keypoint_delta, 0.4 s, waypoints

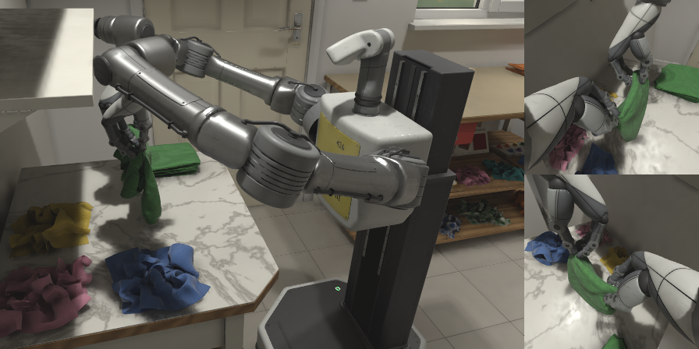R -287 460 1011, 32 95 -1, -70 23 -67, 6, tips 17 41 134, 25 63 135, 6 64 135, -12 59 132. L -247 444 903, 23 96 16, 95 -18 -26, 0, tips 18 -46 132, 25 -60 135, 6 -59 134, -11 -56 132. Base. Camera 1457, 2 49 87, 100 -5 0

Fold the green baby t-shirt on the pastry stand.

R500500500496501496504498504t502518493i498489496m500495498r500500499 L500500500t501486494i498509497m500503498r500499500 B500500500
